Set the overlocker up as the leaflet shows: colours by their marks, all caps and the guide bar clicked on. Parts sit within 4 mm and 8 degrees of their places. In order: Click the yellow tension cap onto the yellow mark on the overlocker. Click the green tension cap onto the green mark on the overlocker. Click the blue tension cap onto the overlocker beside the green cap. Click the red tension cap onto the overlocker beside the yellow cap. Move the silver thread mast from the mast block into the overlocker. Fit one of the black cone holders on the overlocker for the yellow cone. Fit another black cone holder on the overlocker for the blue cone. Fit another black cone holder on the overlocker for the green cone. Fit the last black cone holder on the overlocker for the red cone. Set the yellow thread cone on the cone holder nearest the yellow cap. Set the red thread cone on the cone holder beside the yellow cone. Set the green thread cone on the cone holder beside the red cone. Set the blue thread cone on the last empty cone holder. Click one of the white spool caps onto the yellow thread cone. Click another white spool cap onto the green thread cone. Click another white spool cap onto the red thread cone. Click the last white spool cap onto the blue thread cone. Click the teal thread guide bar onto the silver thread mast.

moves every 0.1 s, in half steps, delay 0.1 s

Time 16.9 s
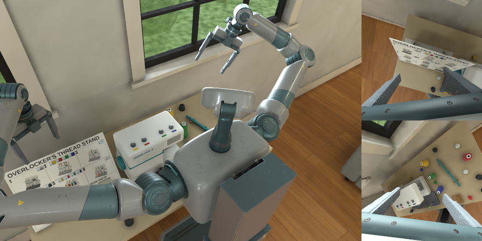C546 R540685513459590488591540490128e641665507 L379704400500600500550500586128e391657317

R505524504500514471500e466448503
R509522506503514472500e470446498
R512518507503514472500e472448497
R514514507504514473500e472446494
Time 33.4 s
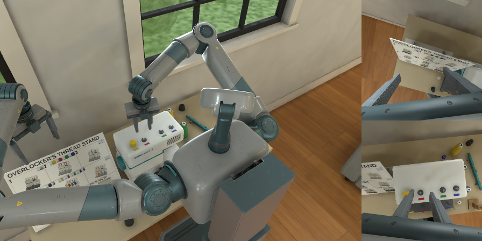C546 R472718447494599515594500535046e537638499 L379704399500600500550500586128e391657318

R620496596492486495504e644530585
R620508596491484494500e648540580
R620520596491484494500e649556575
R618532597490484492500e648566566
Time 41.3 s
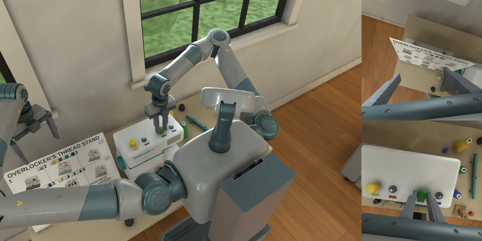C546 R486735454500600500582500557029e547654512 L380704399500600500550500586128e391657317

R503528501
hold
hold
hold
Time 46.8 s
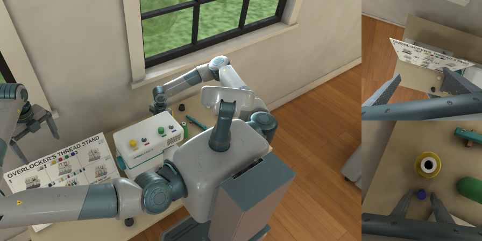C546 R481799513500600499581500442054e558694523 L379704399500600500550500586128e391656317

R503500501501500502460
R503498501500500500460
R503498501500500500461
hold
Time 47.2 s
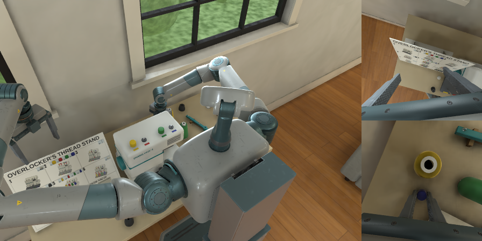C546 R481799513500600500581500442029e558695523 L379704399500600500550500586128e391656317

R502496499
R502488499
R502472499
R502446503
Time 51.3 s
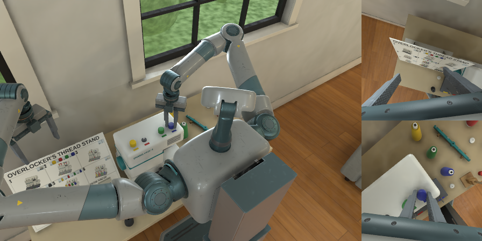C546 R498735462500600501598500482029e560649515 L380704399499600500550500586128e391656317

hold
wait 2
R503514501
R503508501
R503500501
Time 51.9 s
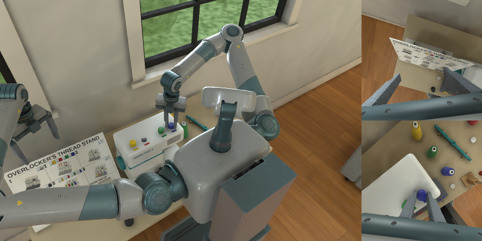C546 R498736462500600500598500482029e561649515 L379704399500600500550500586128e391656317

R503494501
hold
hold
hold
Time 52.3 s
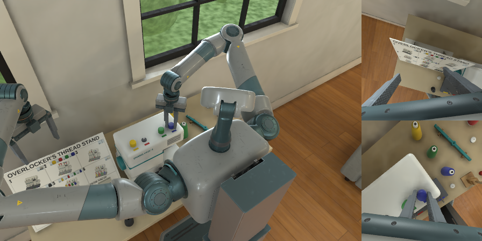C546 R498736462500600500598500482029e561649515 L379704399500600500550500586128e391656317

hold
hold
R503494501500500500517
hold
hold
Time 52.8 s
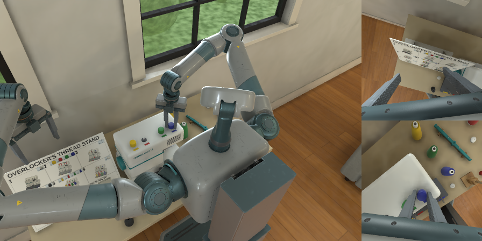C546 R498735462499600500598501482044e561649515 L379704399500600500550500586128e391656317

hold
R502492499
R502478499
R502450499e510470489
R503416498e518454484
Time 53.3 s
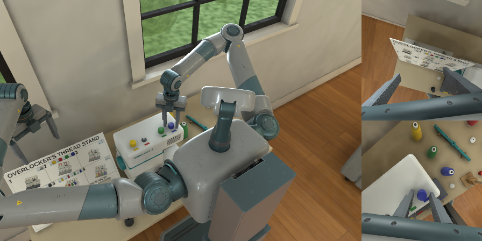C546 R498734462500600500598500482046e561649515 L379704399500600500550500586128e391656317

R503390498e525440476
R504374499e529438474
R504382499
R504406499
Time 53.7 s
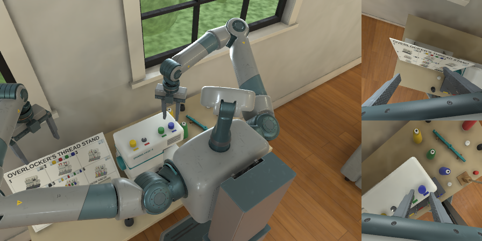C546 R497717462500600500598500482046e567638511 L379704399500600500550500586128e391656317

R504438499
hold
R503486498
hold
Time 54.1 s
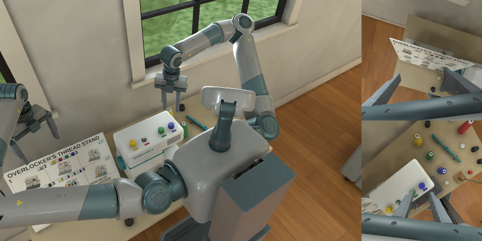C546 R498707462500600500598500482046e568635510 L379704399500600500550500586128e391656317

hold
hold
B496500500
B485499499
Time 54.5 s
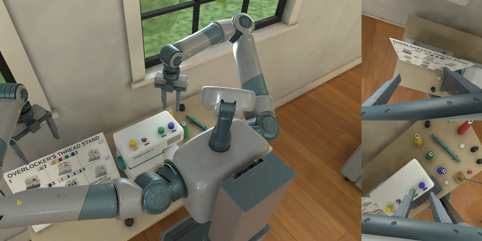C546 R498707462500600500598500482046e568634510 L379704399500600500550500586128e391656317

B470499498
R509494492 B456499498
B446498498
B442498497
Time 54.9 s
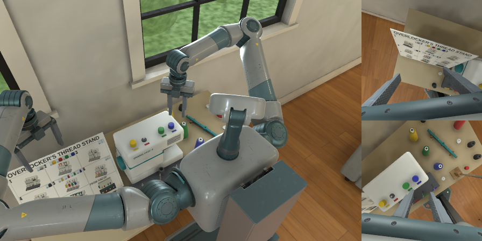C546 R506707451500600500598500481046e575634500 L388704389500600500551500586128e398656308

B443498497
B449499497
B460499498
B474499499
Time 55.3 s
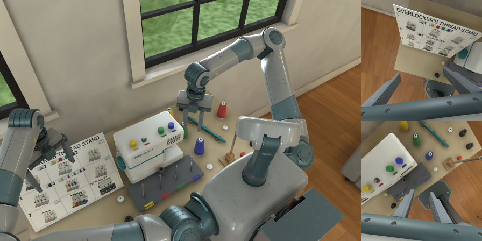C546 R522706431500600500598500481046e591635481 L403704371499600500552500586128e412656291

hold
hold
hold
hold
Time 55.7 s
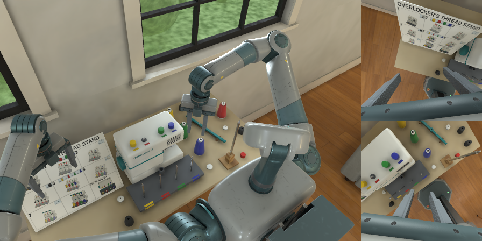C546 R523707430500600500598500480046e595635476 L404705369500600500552500586128e415656286

hold
hold
hold
hold
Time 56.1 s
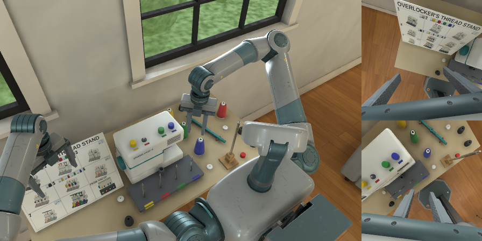C546 R524706428500600500598500480046e595634476 L405704368500600500552500586128e415656286

hold
hold
hold
hold
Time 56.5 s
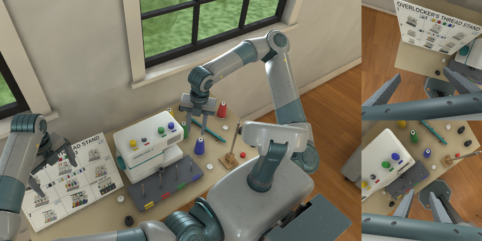C546 R524707429500600500598500480046e595635476 L405704368500600500552500586128e415656286

R513506506
R525516517500500500503
R546534542
R566550564
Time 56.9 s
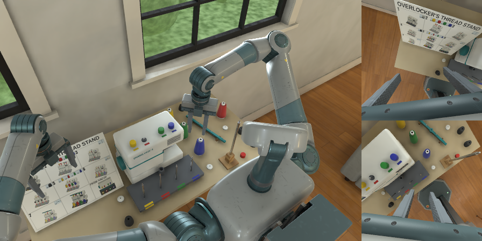C546 R527709431500600500598500480046e598637477 L405704368500600500552500586128e415656286

R577562586e598564541
R582568600500498500500e611572538
R582572607e615576533
R582576607502496499503e613580527
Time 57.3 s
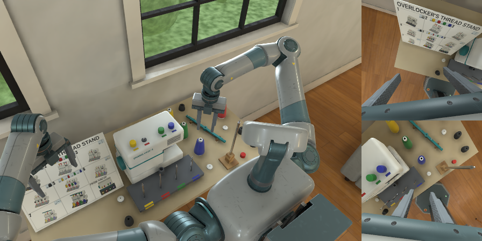C546 R538719446499600499598500481049e615647484 L405704368500600500552500586128e416656286

R582580604502496499500e611582521
R586584599502496499500e610582512
R591588591502496499500e612580503
R595590584502496499500e612580496
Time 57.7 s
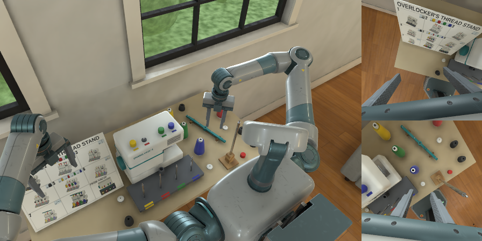C546 R551732462500600499599500483052e633660486 L405704368500600500552500586128e415656286

R602592572500494500500e617574486
R607594562500494500503
R613596545
R619596532502496499500
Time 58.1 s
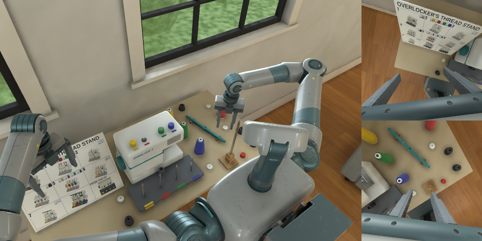C546 R565745472500600499599500486055e647669484 L405704368500600500552500586128e415656286

R619598518503496501500
R615604504502496499500
R604612492502496499500
R593620485502496499500
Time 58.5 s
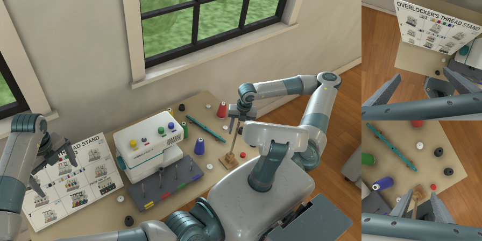C546 R583761475500600500599500488055e666681477 L405704368500600500552500586128e415656286

R576624477e553548463
R559620473500496500500e536540474
R541600475e517530486
R526574481e507520496
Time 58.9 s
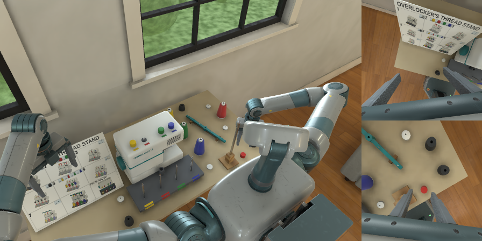C546 R595781472500600500599500490055e676689471 L405704368500600500552500586128e415656286

R514542488
R507520493
hold
hold
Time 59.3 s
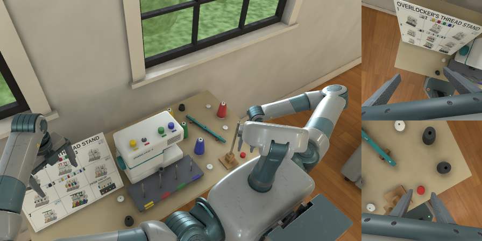C546 R597788470500600500600500491055e677692470 L405704368500600500552500586128e415656286

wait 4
R499498498
hold
hold
hold
R499510498
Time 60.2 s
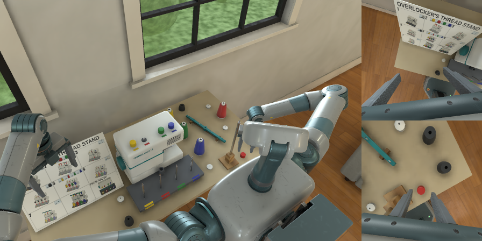C546 R597788470500600500600500491055e677692470 L405704368500600500552500586128e415656286

R497524499
R497542499
R497554499
R499554498
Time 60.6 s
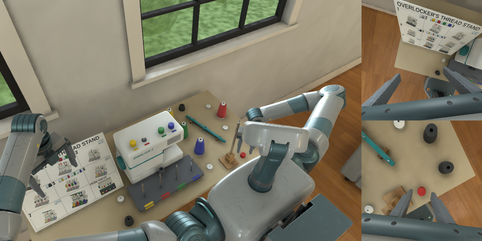C546 R596792470500600500600500491055e676693471 L405704368500600500552500586128e415656286

R499542498
R502526499
R502512499
hold
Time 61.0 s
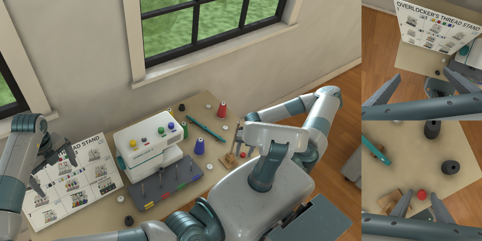C546 R596799470500600500600500491055e673695473 L405704368500600500552500586128e415656286

R502500499503500501460
R502498499502500499460
R502498499500500500460
hold
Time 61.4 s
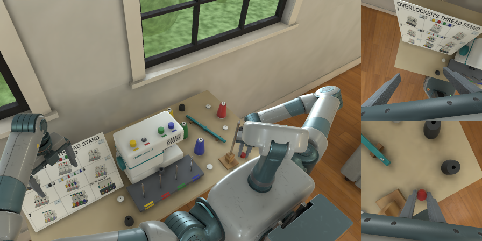C546 R596799470500600500600500491029e673696473 L405704368500600500552500586128e415656286

R500496500
R500484500
R498468501
R494438506
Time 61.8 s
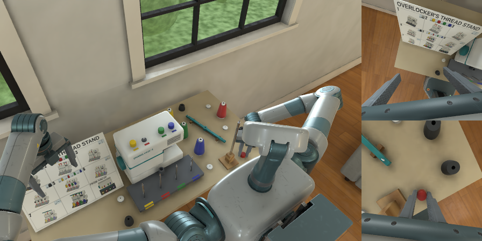C546 R596798470500600500600500491029e673695472 L405704368500600500552500586128e415656286

R487410513
R476384523e499460503
R467368526e488452508
R454360528e472446519
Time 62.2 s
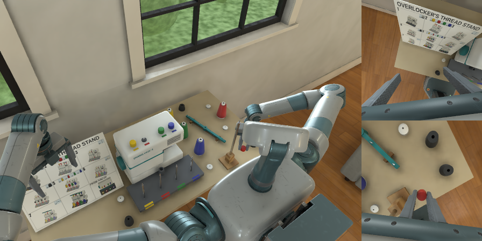C546 R593782473499600500600501490029e675690472 L405704368499600500552500586128e415656286

R444360524e460444526
R433362518500502500500e443440533
R420368509
R407378496
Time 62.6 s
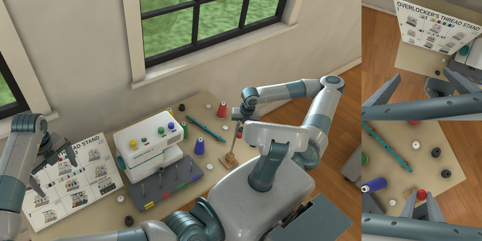C546 R585763476500600500599500490029e670683475 L405704368500600500552500586128e415656286

R395390485500502500500
R386402472
R378414463500504500500e365434542
R372426454e357436536
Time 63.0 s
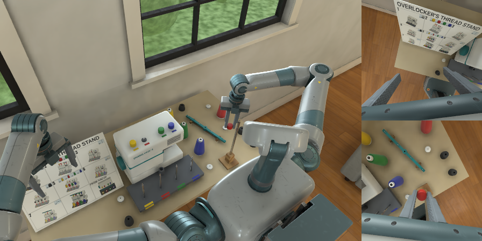C546 R568746474500600500599500489029e655673482 L405704368499600500552500586128e415656286

R369434449500504500500e352438530
R367444446e348442520
R364448445501504502500e347446511
R362452446e347456504
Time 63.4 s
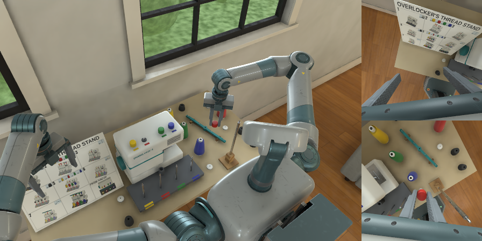C546 R547736467501600500599499487029e632663487 L405704368500600500552500586128e415656286

R363454448499504503500e348460494
R361454452e353462486
R362454456499504503500e354464478
R358454461e354470471
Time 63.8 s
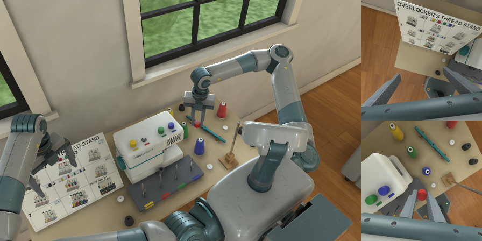C546 R522728458501600500599500485029e602654486 L405704368500600500552500586128e415656286

R357458464501504502500e357476464
R356464465e358484459
R354472464e358490451
R354486459499502503500e357498445
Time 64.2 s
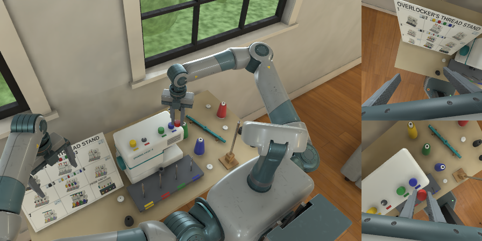C546 R502722454501600500599499483029e585651481 L405704368500600500552500586128e416656286

R358498454
R365512450501502502500
R377520447
R403522454
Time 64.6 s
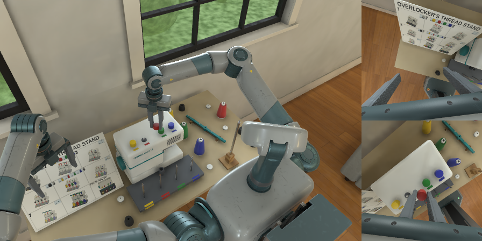C546 R479722447501600500598499482029e563651473 L405704368500600500552500586128e416656286

R432520465
R464512481
R485506491
hold
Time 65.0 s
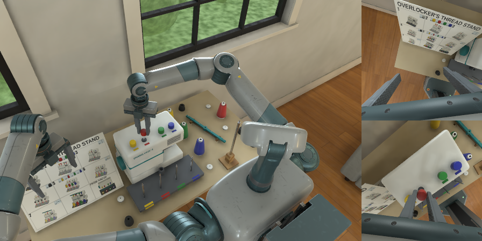C546 R468725441500600500598500482029e550654465 L405704368500600500552500586128e416656286

hold
hold
hold
hold
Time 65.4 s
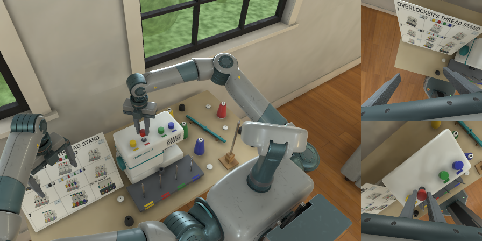C546 R467725441500600500598500482029e549654465 L405704368500600500552500586128e416656286

R506498501
R507498500
hold
hold
hold
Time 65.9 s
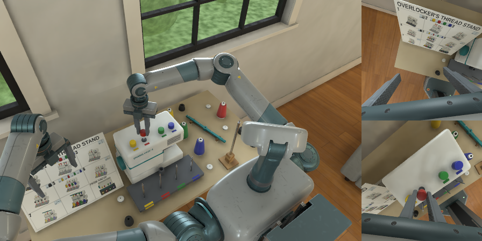C546 R468725441500600500598500482029e550654465 L405704368500600500552500586128e416656286

R503512501
R503528501
R503540501
R502542499
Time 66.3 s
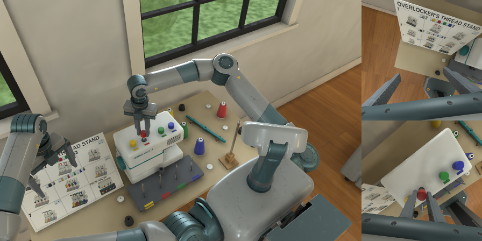C546 R468728441500600500598500482029e550655466 L405704368500600500552500586128e416656286

R502538499
R503538498
R504536499
R504534499
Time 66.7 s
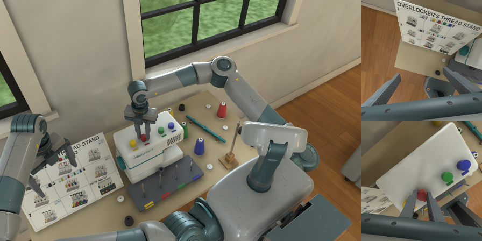C546 R468735441500600500598500482029e549659467 L405704368500600500552500586128e416656286

R503528501
hold
hold
hold
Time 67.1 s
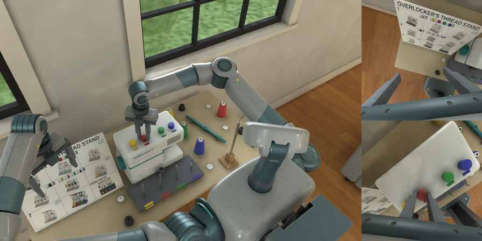C546 R468735441499600501598501482029e549660467 L405704368499600500552500586128e415656286

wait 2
R503518501
R503510501
R503500501
R503494501
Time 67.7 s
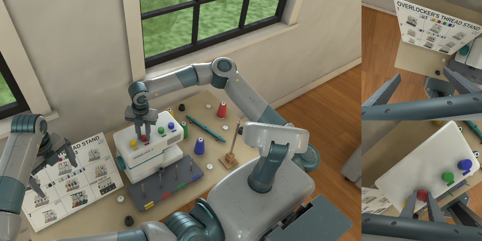C546 R468735441500600501598500482029e549660467 L405704368500600500552500586128e415656286

R503492501
hold
hold
hold
hold
